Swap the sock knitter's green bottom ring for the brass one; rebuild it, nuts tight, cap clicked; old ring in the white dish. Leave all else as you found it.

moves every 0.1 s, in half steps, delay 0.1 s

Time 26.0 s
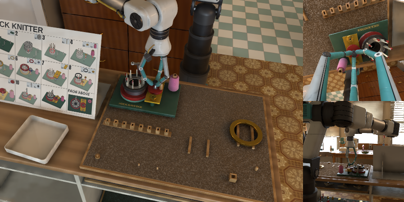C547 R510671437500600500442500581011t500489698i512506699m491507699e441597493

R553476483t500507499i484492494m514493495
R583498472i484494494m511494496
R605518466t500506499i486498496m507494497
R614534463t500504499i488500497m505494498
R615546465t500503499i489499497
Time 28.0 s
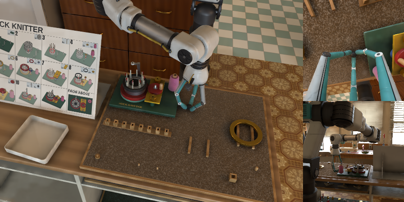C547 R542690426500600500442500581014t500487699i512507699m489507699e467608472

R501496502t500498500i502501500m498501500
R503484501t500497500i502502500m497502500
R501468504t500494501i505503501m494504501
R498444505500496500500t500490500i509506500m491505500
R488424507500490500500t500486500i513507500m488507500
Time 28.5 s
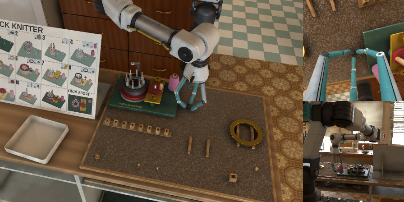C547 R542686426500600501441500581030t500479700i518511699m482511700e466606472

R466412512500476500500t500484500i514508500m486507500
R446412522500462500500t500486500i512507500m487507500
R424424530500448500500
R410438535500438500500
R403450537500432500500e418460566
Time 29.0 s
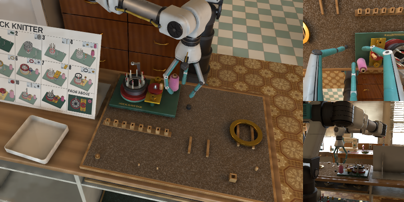C547 R529669431500600500420500560067t500460699i535520699m466520699e454597479

R401460538501432502500
R412478534503438501500
R427498529503448501500
R456516518503466501500
R478524510500482500500
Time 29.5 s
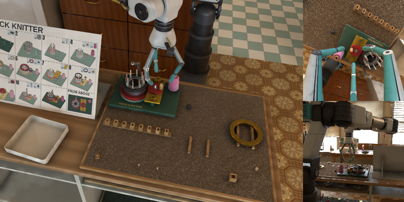C547 R510665437500600500402500521068t500460699i535520699m465520699e441592492

R495518504
hold
R503502501
hold
hold
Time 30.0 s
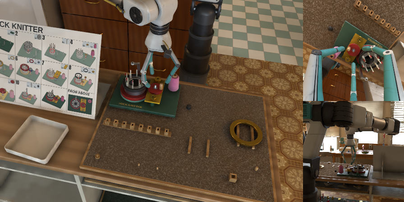C547 R510668438500600500402500518068t500460699i535520699m465520699e440593493

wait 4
R503510501
R501522502
R501538502
R501544502
R503542501
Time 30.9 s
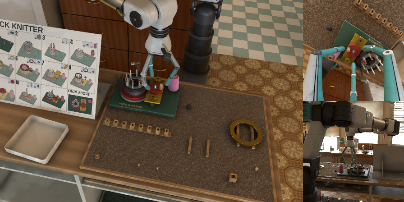C547 R509673438500600500402500518068t500460699i535520699m465520699e441596493

R503532501
R503518501
hold
hold
hold
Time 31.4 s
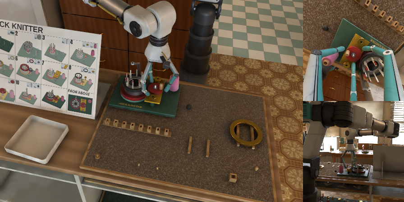C547 R509678437500600500402500518068t500460699i535520699m465520699e441598493

Rt500503500i498499500m502499500
Rt500505500i496498500m504498500
Ri496498500m504498500
Rt500505500i496498500m504497500
Rt500505500i496498500m504497500
Rt500505500i496498500m504498500
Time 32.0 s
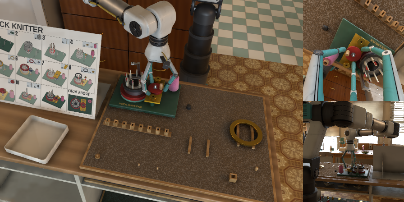C547 R509678438500600500402500518058t500465699i531518699m469518699e441598493

Rt500499500i496497500m500500501
Rt500503499i496497499m504497499
Rt500509498i490494498m512493497
Rt500515497i484491496m518490495
Rt500515497i483491495m518489495
hold
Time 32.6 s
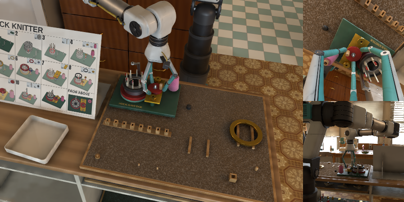C547 R509678437500600500402500518051t500469699i527516699m472517699e441598493

Rt500513497
hold
hold
R503488501
R503476501
R503460501
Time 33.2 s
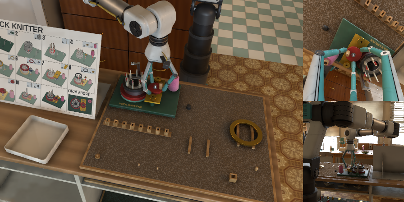C547 R509678437500600500402500518051t500469699i527516699m472516699e441598493

R506452500
R526456490
R552468479
R581490466
R603512456501500502500
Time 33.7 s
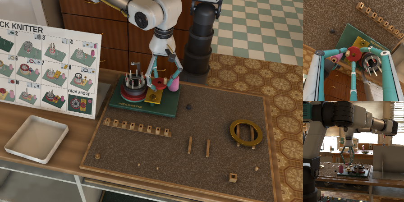C547 R515670435500600500402500518051t500469699i527516699m472516699e443595490

R616526451
R621532447
R621532447
R619532448
R614538452
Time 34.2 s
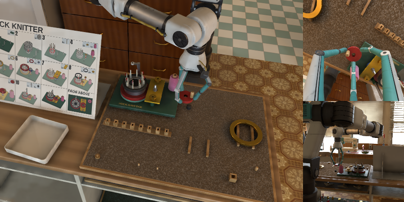C547 R542677422499600501402499518051t500469699i527516699m472516699e468600470

R603544456497500499500
R574550469
R545552484
R519546495
R508532499i483492496m518488495
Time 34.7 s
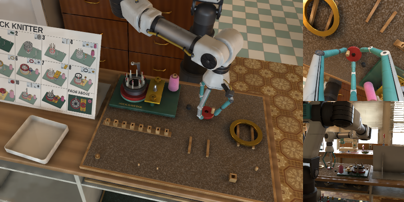C547 R557687416500600501402499518051t500469699i527516699m472516699e482605464

R503516501
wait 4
Rt500510498i488493497m514492496
Rt500503499i496498499m505497499
R503496501t500499500i501500500m499500500
R503492501t500499500i501501500m499501500
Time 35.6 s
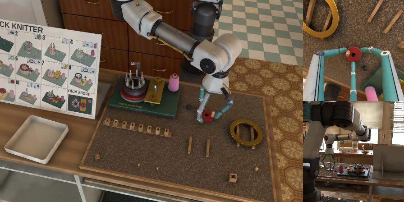C547 R557690416500600500402500518053t500468699i527517699m470516699e483607464

R503478501t500499500i501501500m499501500
R501460502t500498500i502501500m498501500
R498432507t500494500i505503500m496502500
R490408514t500494500i506503500m496503500
R472400534
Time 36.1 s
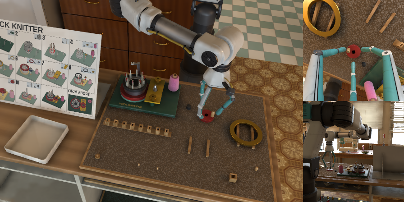C547 R557682416500600500402500518062t500463699i531519699m467518699e482604464

R450408556t500498500i502500500
R432430576
R420450589
R413466595
R413472595e403482567
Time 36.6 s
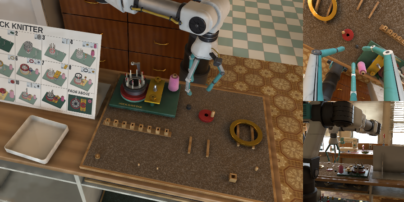C547 R541665432500600499402500518067t500460699i534520699m465520699e462595472

R421478588
R434488577
R456506554
R477520532
R492520513
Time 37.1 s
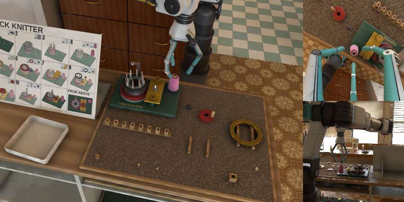C547 R528664447500600499402501518067t500460699i534520699m465520699e448594484

hold
hold
R503498501
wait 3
R503508501t500504500i496498500m504498500
R503518501
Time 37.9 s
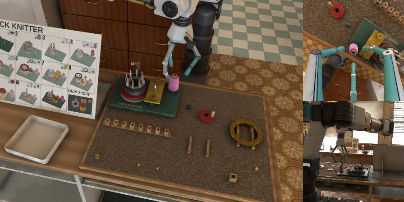C547 R528666447500600500402500518067t500460699i534520699m465520699e447594485

R503530501t500504500i496498500m504498500
R503534501t500504500i496497500m504498500
R503530501t500504500m504497500
R503524501t500504500i496498500m504497500
Rt500504500i496498500m504497500
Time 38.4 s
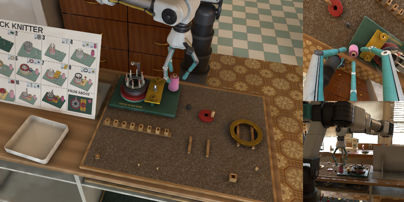C547 R528672447500600500402500518052t500467699i528516699m472516700e448598485

Rt500504500i496498500m505498500
R503500501t500504500i496498500m505498500
Rt500504500i496498500m505498500
Rt500504500i496498500m504497500
Rt500504500i496498500m504497500
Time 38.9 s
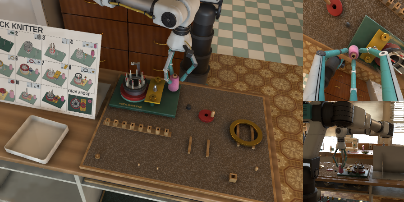C547 R528674447500600500402500518039t500474699i522513699m478513700e448598485

Rt500502500i497498499m504498499
Rt500506499i492495498m509495497
Rt500510497i487492496m515492495
R503496501i486492496
R503484501
R503468501i486492495
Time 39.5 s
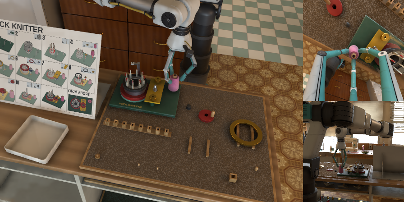C547 R528674447500600500402500518035t500476699i521512699m480512699e448598485

R503444501
R507430502
R524434502
R548454504
R576486504
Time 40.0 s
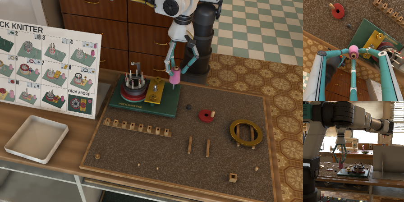C547 R530662447500600500402500518035t500476699i521512699m480512699e450593482

R589518506
R580552505
R559572504
R533570503
R516558503
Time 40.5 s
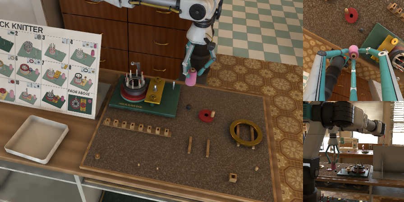C547 R544668448500600500402500518035t500476699i521512699m480512699e460598474

R507540502
R503528503
R503514503
hold
hold
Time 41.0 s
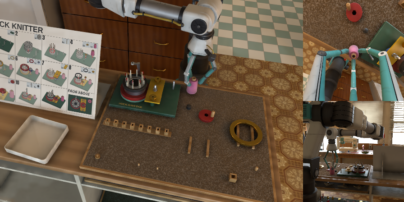C547 R546678448500600500402500518035t500476699i521512699m480512699e462603474

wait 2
Rt500507498i490494497m511495497
R503496501t500502499i497498499m504498499
Rt500499500i501500500m499500500
R503492501t500499500i501501500m499501500
R503484501t500498500i501501500m498501500
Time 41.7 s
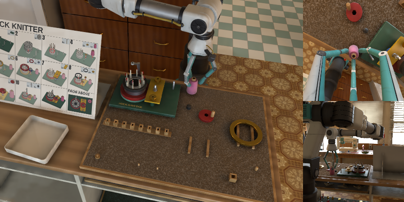C547 R546678448500600500402500518038t500474699i522513699m479512700e462603474

R503476501t500498500i502501500m498501500
R503470501t500495500i504502500m495503500
R503472501i504502500m495503500
R503480501t500498501
Rt500499501
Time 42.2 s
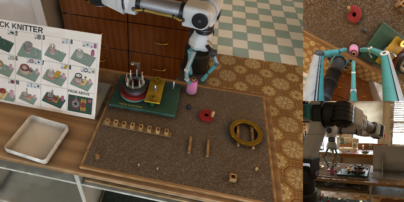C547 R546673448500600500402500518049t500469699i527515699m473516700e462601474

hold
hold
R499484503500506500500t500503500i498499500m503498500e494486502
R494472502500516500500t500506500i496498500m505497500
R485470501500540500500i496498500
R474480503501568502500t500505500i496498500m504498500
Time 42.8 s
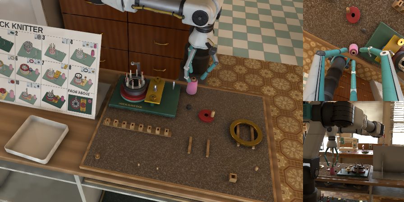C547 R546670448500600500402500522045t500471700i525515699m475514700e461598474

R463488503501594502500t500503499m503498499
R456494503500612500500t500507498i492495498m509495498
R453498504500622500500t500502500i499499500m502499500
R451498505500626500500t500498501m498501501
R450498503501626502500
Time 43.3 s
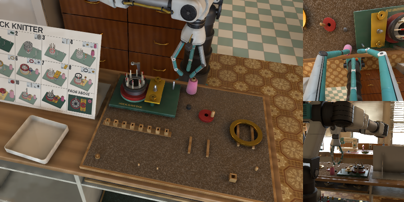C547 R538668448500600500439500579027t500480698i518510698m483510698e454599479

R452498503501626502500
R453498504501626502500
R451498505499626503500
R451498505498626501500e466500540
R451498505500626500500
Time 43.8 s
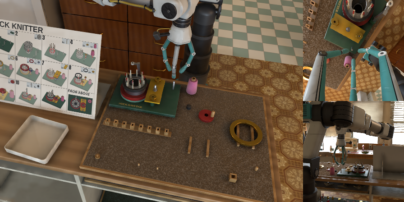C547 R526668449500600500530500595035t500476700i520512699m479512700e447601487

R452496503500626500500
R452498503500624500500
R456504503501612502500
R463510503501596502500
R477518502501566502500
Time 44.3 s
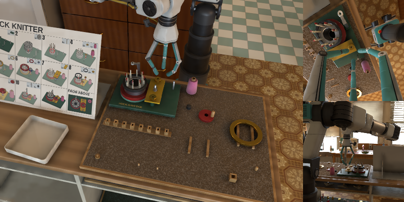C547 R515668450500600500595500532035t500476700i520512699m479512700e440602496

R488524502500536500500
R499520503500514500500
R501510502
hold
hold
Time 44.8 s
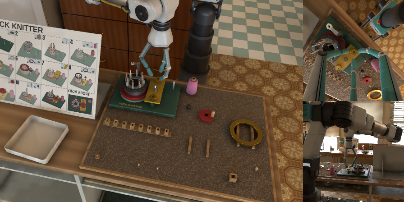C547 R511672450500600500600500503035t500476700i520512699m479512700e439605499

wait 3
R504510501499502503500
R504522501498504505500
R505530502
R503528503
R501518504499500503500
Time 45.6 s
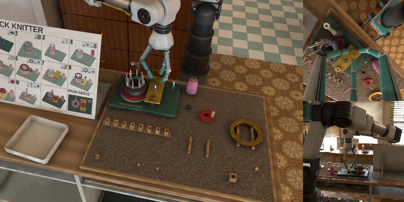C547 R512675450498600500600502501035t500476700i520512699m479512700e439606499

R503508501
hold
hold
hold
R501498502500494500500t500503500i498499500m503499500
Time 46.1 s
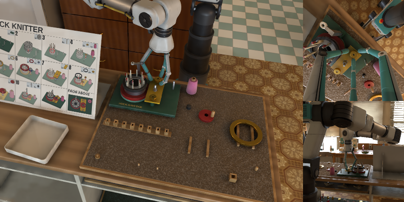C547 R512678450497600499600503501035t500476700i520512699m479512700e440607499

R503498501500488500500t500505500i496498500m505498500
R503498501500476500500t500505500m504497500
R503498501500460500500t500505500i496498500m504497500
R503496501503426501500t500505500i496498500m504497500
R503496501503392501500t500505500i496498500m501500500e494478500
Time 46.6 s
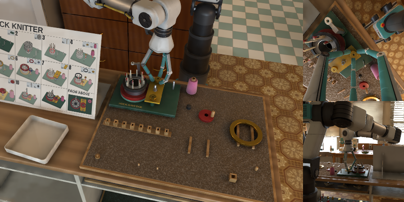C547 R512678450497600499597503526023t500483700i516510699m484508700e440606499

R503498501504370501500t500503499i497496499m506498498
R503498501504362501500t500509496i490491495m513494495
R503498501504360501500t500512495i485488493m518491493
R503496501503360501500t500514495i484488493m518490493
R503496501503360501500t500515495i483487493m520489492
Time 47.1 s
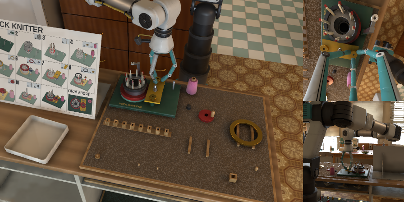C547 R512678450498600500528501596020t500485699i514510699m486508699e439602497

R503496501503358501500t500516494i482486492m521488491e497478497
R503496501503358501500
R503496501503358501500m520488492
R503496501503360501500
R503496501503360503500
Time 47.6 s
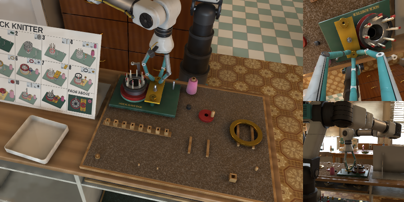C547 R512678450498600499429499571019t500485698i514510699m486508699e439598496

R503496501503360503500
R503496501504360501500e497478499
R501496502504358501500t500515495i483485492
R501496502504358501500
R501496502503360501500
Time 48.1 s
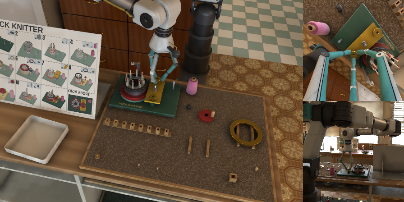C547 R512678450497600499404497472019t500485699i514509699m486508699e439595496

R503496501503360501500
R503496501503360501500
R503496501505358502500
R503496501505358502500e497482499
R503496501505358502500
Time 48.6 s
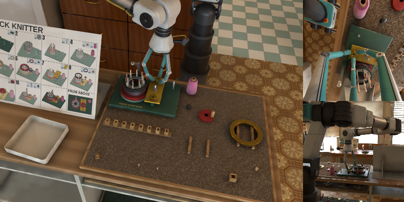C547 R512678450497600499468498405019t500485699i514509699m486508699e438593495

R501496502504360501500i483485492
R501496502503368501500
R501496502503408501500
R503496501501452502500t500513496i486486493m516489493
Rt500510497i489488495m513491495
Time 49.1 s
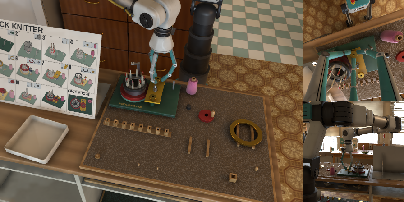C547 R512678450497600499555501417019t500485699i514509699m487508699e438590495

Rt500511497
R501496504m512491495
Rt500509497i491492496m509493496
R501496504500510500500t500503499i497497499m503498499
R501496504500522500500t500499500i501500500m499500500
R503494503500544500500t500498500i501500500m499500500
